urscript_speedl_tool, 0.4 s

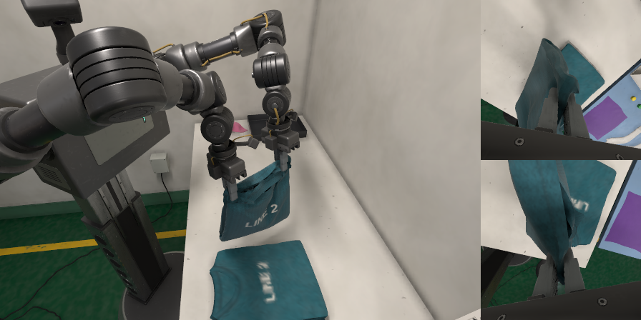R -38 494 481, 11 99 -13, 61 -17 -78, 10. L 115 491 596, 11 98 -13, 61 -17 -77, 9. Base. Camera 875, -2 61 79, 100 3 0

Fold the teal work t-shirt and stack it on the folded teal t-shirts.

speedl(in_tool([0.003, -0.001, -0.002, 0.00, 0.00, 0.00]), a=5) # right
rq_move(242) # right
speedl(in_tool([0.003, -0.004, 0.000, 0.01, 0.00, 0.00]), a=5) # left
rq_move(242) # left
set_base([0.001, 0.000, -0.108])
